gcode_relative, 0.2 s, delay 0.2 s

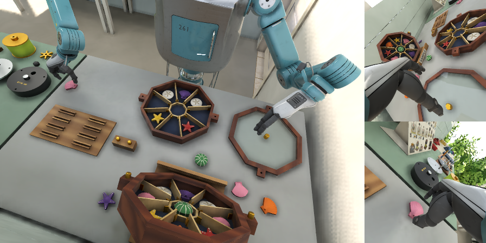R 453 -466 45, 0 0 -100, 3 -100 0, 38, tips 15 10 124, 15 83 126, 6 44 74. L 480 354 132, 0 0 -100, -71 71 0, 96, tips 15 12 123, 21 -106 124, 4 -106 125. Base. Camera 886 115 629, -54 -8 -84, -26 96 7

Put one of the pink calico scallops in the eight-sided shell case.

T1 G91 G1 X0.1 Y0.0 Z-10.5 A0.0 B0.0 C0.0 S38.3
